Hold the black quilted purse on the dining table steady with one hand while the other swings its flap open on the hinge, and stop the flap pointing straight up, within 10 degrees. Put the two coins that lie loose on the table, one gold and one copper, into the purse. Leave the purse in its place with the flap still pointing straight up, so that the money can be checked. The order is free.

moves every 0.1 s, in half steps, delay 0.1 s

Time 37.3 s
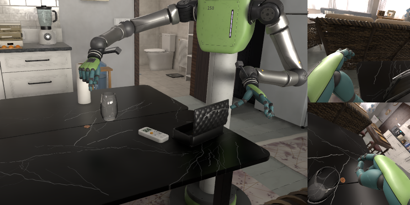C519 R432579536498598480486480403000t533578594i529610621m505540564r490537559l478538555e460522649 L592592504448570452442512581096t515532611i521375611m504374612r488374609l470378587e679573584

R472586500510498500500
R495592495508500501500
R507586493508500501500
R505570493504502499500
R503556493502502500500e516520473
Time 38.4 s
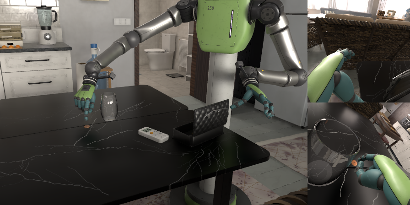C519 R428609535498599490486490402000t533578594i529610621m505540564r490537559l478538555e468535633 L592592504448570452442512581096t515532611i521375611m504374612r488374609l470378587e679573584

R502504498
R503506493
R505508493
R505508493
R505510493
R501510496
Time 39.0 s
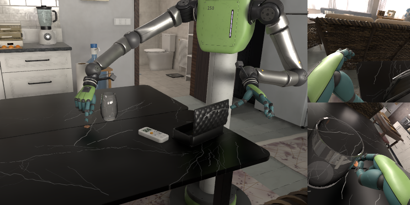C519 R429610534498599490486490402000t533578594i529610621m505540564r490537559l478538555e469536631 L592592504448570452442512581096t515532611i521375611m504374612r488374609l470378587e679573584

R500510500
R500510500
R500512500
R500512500
R500512500
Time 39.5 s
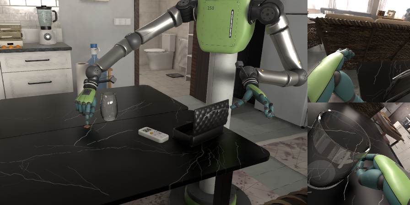C519 R429613533498599490486490402000t533578594i529610621m505540564r490537559l478538555e471538630 L592592504448570452442512581096t515532611i521375611m504374612r488374609l470378587e679573584

R500512500
R500510500
R500500500
hold
hold
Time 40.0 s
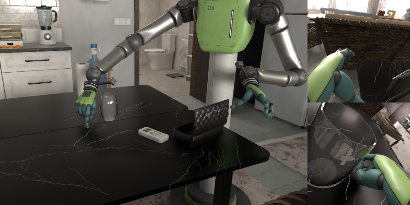C519 R429615533498599489486489402000t533578594i529610621m505540564r490537559l478538555e472539629 L592592504448570452442512581096t515532611i521375611m504374612r488374609l470378587e679573584

Ri499499501
hold
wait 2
R500502514500504500500
R501502530502508500500
R499502545502512500500
